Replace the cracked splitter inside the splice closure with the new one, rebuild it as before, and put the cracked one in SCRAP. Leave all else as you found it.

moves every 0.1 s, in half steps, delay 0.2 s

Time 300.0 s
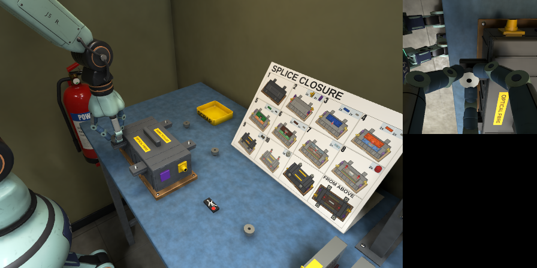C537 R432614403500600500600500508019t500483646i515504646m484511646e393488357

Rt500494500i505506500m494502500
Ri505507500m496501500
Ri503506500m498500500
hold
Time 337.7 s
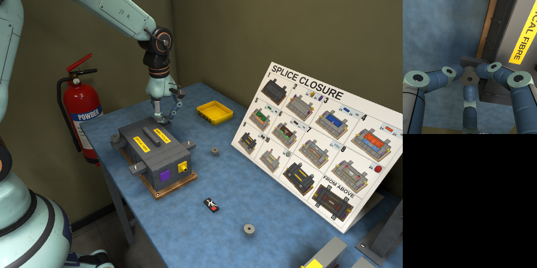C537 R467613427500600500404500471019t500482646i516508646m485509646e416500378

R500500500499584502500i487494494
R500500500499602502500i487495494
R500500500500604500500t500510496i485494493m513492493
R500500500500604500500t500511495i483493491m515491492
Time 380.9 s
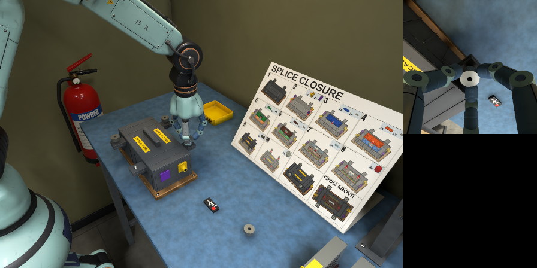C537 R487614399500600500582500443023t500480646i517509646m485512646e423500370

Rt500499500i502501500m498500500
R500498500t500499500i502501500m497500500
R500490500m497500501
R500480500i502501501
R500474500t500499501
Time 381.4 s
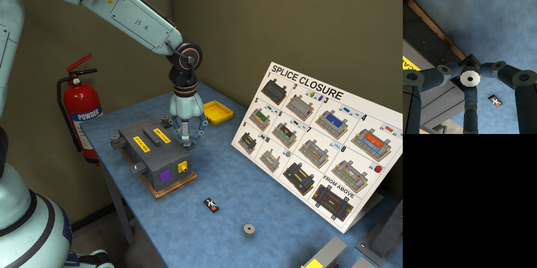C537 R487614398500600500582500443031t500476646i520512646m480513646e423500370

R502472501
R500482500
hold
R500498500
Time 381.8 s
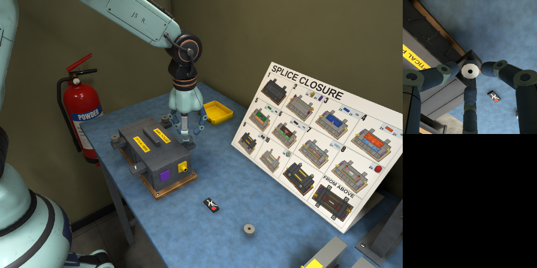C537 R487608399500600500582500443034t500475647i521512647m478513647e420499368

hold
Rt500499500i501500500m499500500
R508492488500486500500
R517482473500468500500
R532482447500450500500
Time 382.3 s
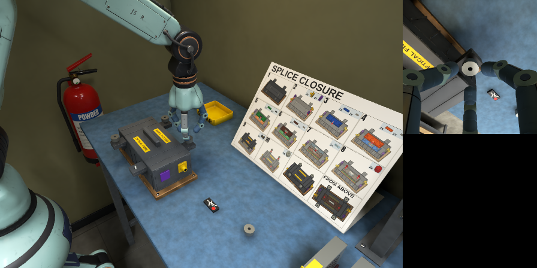C537 R487607399500600500582500443034t500475647i522512647m478513647e420498368

R550490418500434500500
R559498403500426500500
R563500398501422498500
R564500396501420498500
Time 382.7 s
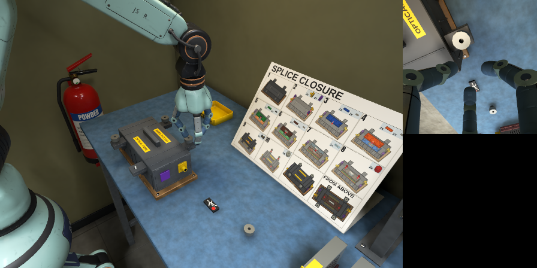C537 R494604387500600500597500476036t500474647i522513647m478513647e422499365

R565500394498420499500
R563512398498420499500
R559528403498418499500
R552554415498418499500
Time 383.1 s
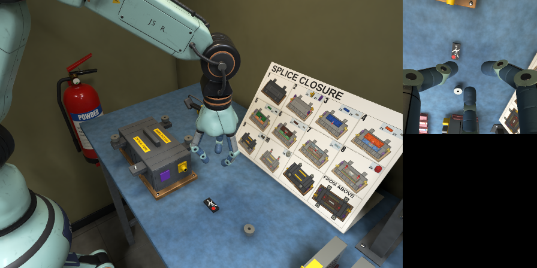C537 R507604364500600501594500534036t500474647i522513647m478513647e430502358

R543580428498420499500
R533584445498430499500
R529574454499442497500
R520554468499458497500
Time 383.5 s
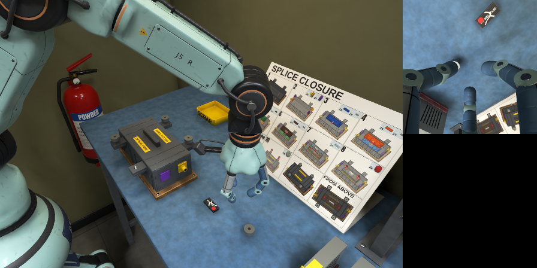C537 R519615345499600500558500582036t500474647i522513647m478513647e443511351

R514538478498470499500
R506520490500484500500
hold
hold
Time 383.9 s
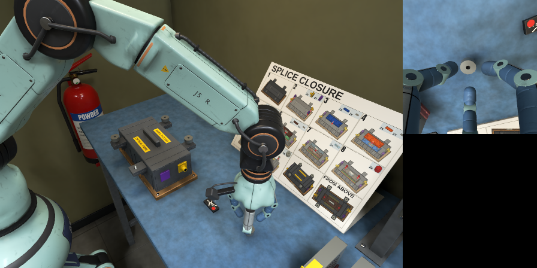C537 R523628337500600500526500596036t500474647i522513647m478513647e451519348

R501516503498500499500
R501534503
R502536501
R502528501
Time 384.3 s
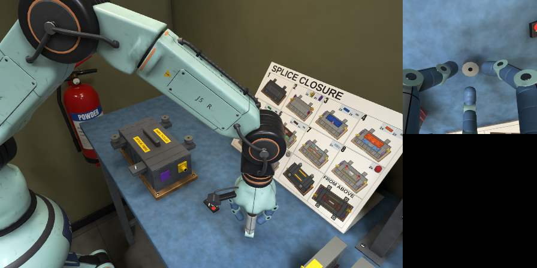C537 R524629336500600500524500597036t500474647i522513647m478513647e452520347

R499516502
hold
hold
hold
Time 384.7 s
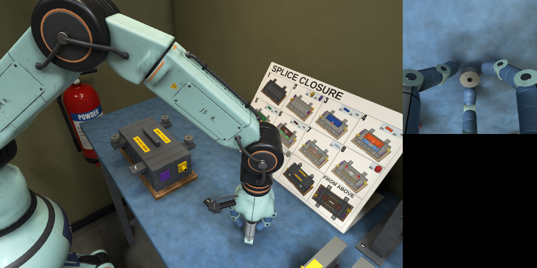C537 R524636336500600499524501597036t500474647i522513647m478513647e454523347

Rt500506500i495498500m505497500
hold
Rt500506500i495497500m505497500
Rt500506500i495497500m505497500
Rt500506500i495497500m505497500
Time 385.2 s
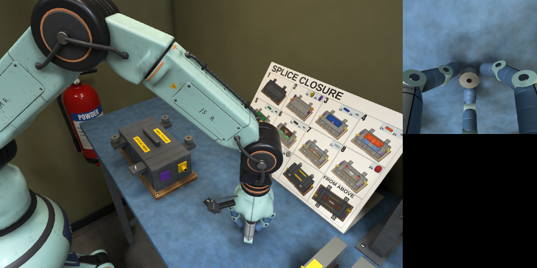C537 R524636337500600499524500597030t500477647i520512647m480512647e454523347

Rt500501499i497498499m501499499
Rt500505497i494496496m506496496
Rt500509495i489494493m512493493
Rt500511495i488493493m513493493
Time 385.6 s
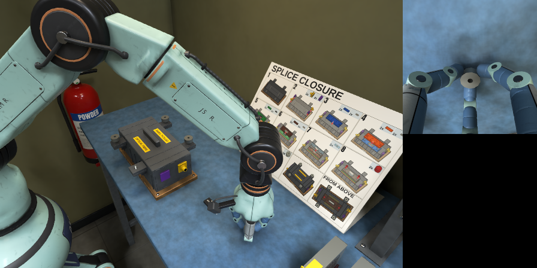C537 R524636337500600499524500597022t500482648i516510648m483510648e454522347

Rt500509496i491495496m511494495
hold
Rt500508497
hold
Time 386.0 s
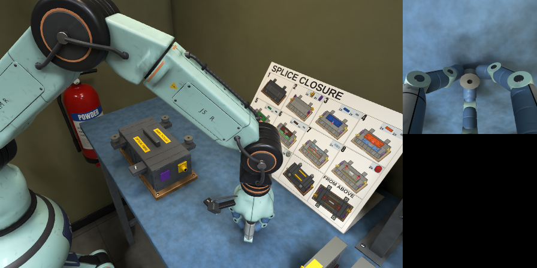C537 R524636337500600499524500597019t500483646i515508646m484509646e454523347

R500498500
R500492500500496500500t500507497i491496496m509494496
R500480500500490500500i492496496
R492458505500476500500t500506497m508494496
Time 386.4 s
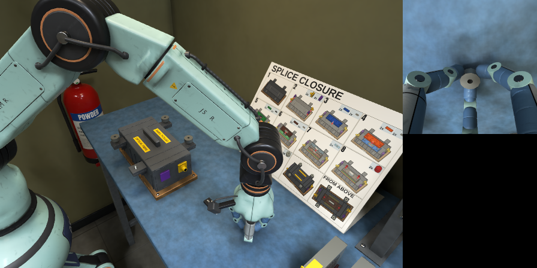C537 R524636337500600499524500597020t500483647i516509646m484510646e454523347

R480436509500464500500i493496497
R462420519500452500500
R447410528500444500500m509495496
R440412531500444500500t500507497i492496496m510494495
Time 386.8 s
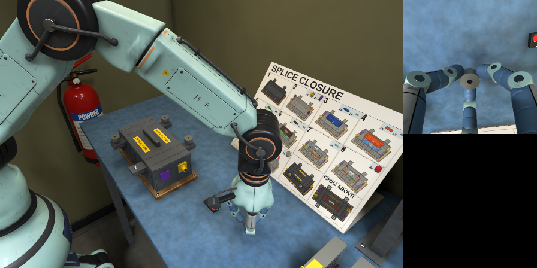C537 R522627337500600499507501600020t500483647i515509646m483509647e449517348

R435418532502444501500t500508497i491495496m511494495
R424436537501442503500i490495496m511493495
R413462544499440502500
R405482549499440502500
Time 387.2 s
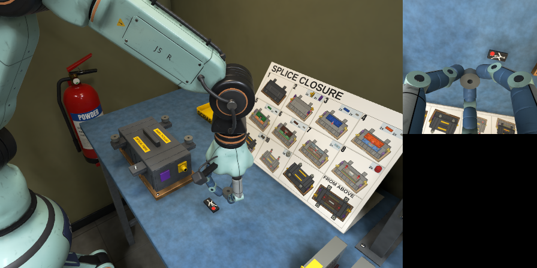C537 R509608344501600500465501594020t500483646i515509646m484510647e433503352

R401496551501442503500
R400502550502444501500
R398502552502444501500
R401500551501444503500
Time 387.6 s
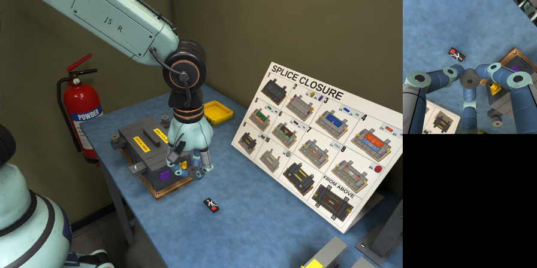C537 R489603355501600499427501569020t500483647i515509647m484509647e415494356

R400502550499442502500
R403504548500444500500
R414506542502450501500
R439520532501456503500
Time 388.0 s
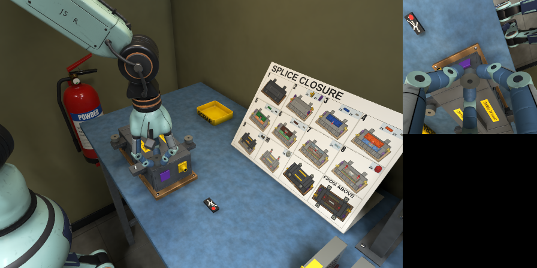C537 R469603365501600499407501536020t500483647i515509647m484509647e397489356

R467532519501464503500
R487530509502476501500
R496522502502486501500
R497512501
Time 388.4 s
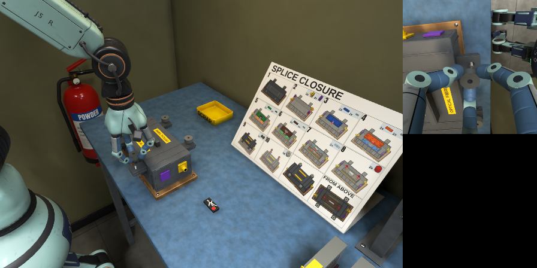C537 R453607373501600499400501500020t500483647i515509647m484509647e390488354

hold
R502500501500500500500
hold
hold
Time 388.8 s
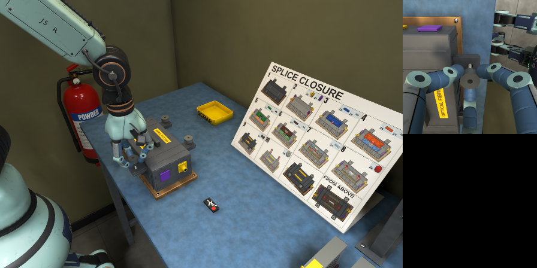C537 R452611374500600500400500491020t500483647i515509647m484509647e392488355

hold
Rt500511495i487493493m514492493
R501504498i487492492m515492492
R502508497
R501510498t500511495
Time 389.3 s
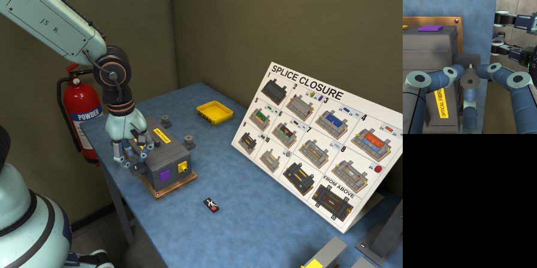C537 R452611374500600500400500491019t500483647i515509646m484509647e392488355

R500510500
R500510500
R500510500
R500506500t500510496i488493494m513492494
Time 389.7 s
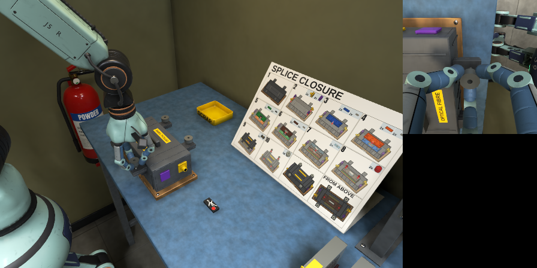C537 R452613374500600500400500491019t500483647i515508646m484510647e394488355

R500500500
hold
hold
hold
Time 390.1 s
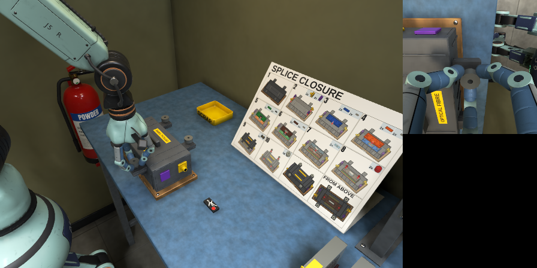C537 R452614374500600500400500491019t500483647i515508646m484510647e394488356

hold
R500502500500546500500t500513494i484491492m516490491
R499502502499594502500t500514493i483491491m518489490
R499502502499610502500i482491490
R499502502500612500500
R499502502500612500500i481492490m516488490
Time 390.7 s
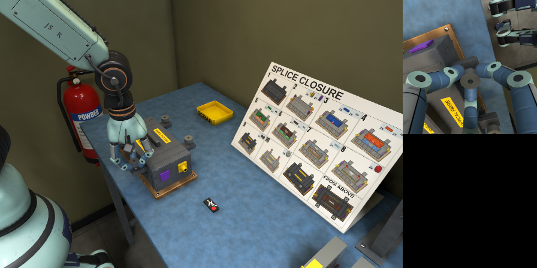C537 R452614374500600500406500534019t500484646i516507646m485510646e395488356

R500502500500612500500
R502502501499612502500
R501502503499610502500
R502502501500614500500
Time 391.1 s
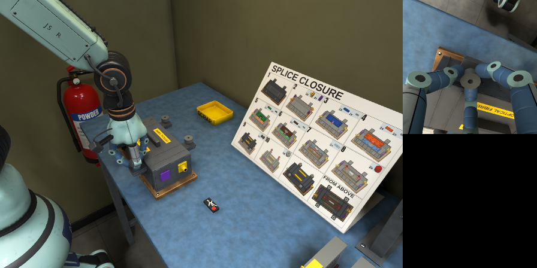C537 R452614374500600500463500593019t500484646i516507646m485510646e394488356

R502502501500610500500
R502502501500610500500
R502502501500612500500
R502502501500612500500i480493490m515488491
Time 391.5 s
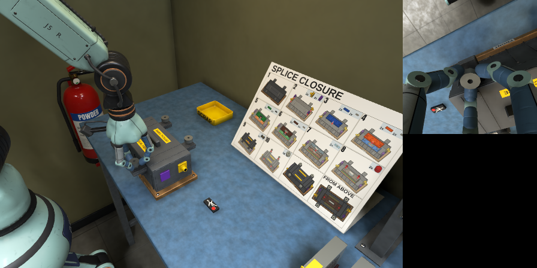C537 R452614374500600500544500590019t500483646i516507646m485510646e395488356

R502502501499612502500
R502502501499612502500
R503502499498612499500
R503502499498610499500
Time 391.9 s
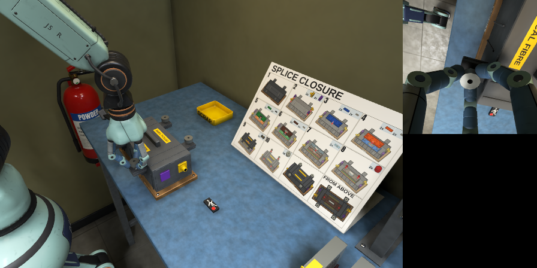C537 R452614374499600500597501526019t500483646i516508646m485510646e395488356

R501502498500612500500
R501502498500612500500
R501502498500610500500
R501502498500612500500
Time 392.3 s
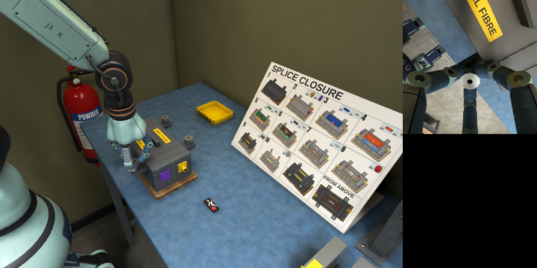C537 R452614374500600500584500446019t500483647i515508646m485509646e395488356

R501502498498612499500
R501502498498612499500
R498502499500612500500
R498502499500614500500
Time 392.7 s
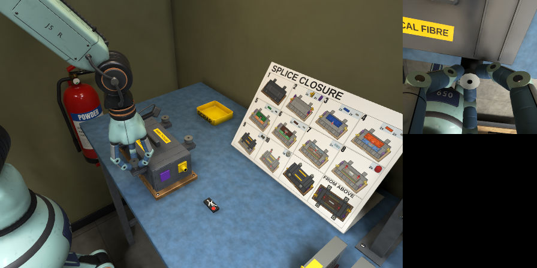C537 R452614374500600500527500404019t500483647i515508646m484509646e395488356

R498502499499612502500
R498502499499612502500
R500502500500602500500
R500502500498564499500
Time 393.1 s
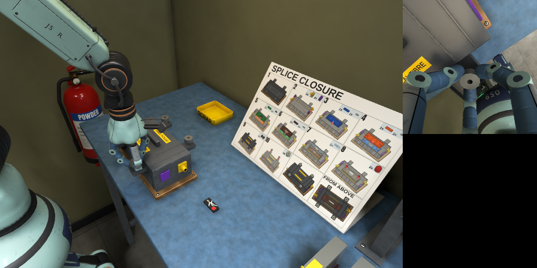C537 R452614374500600500437500422019t500483646i515508646m484509646e395488356

R499502502500526500500
R499502502
hold
Rt500511495i486494493m513491493
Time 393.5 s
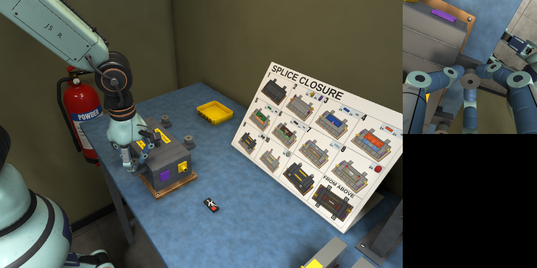C537 R452614374500600500412500452019t500483646i515508646m484509646e395488356

R499498502t500504499i495498498m505497498
R499494502498492499500t500499500i501500500m499500500
R500494500498452499500t500497500i502501500m497501500
R500496500500412500500t500496499i503502499m496502499
R500498500502394501500
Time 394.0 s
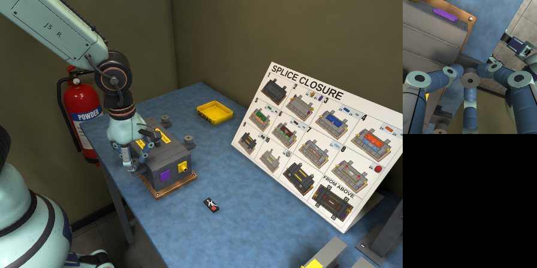C537 R452613374500600500416500446022t500482647i517509647m483510647e394488356

R500500500502392501500i502501500
R500500500500388500500t500499500
R500500500500388500500i501501501m500500501
R500500500500390500500t500499500
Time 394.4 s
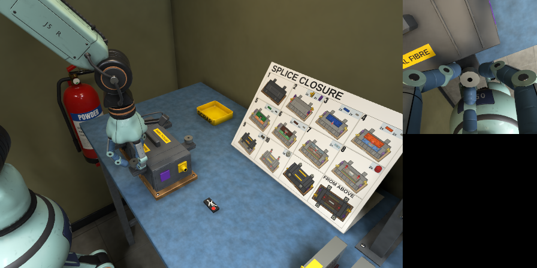C537 R452613374500600500480500402029t500478646i519510646m480512646e394488355

R500500500500392500500
R500500500500392500500
R500500500502388501500
R500500500502388501500
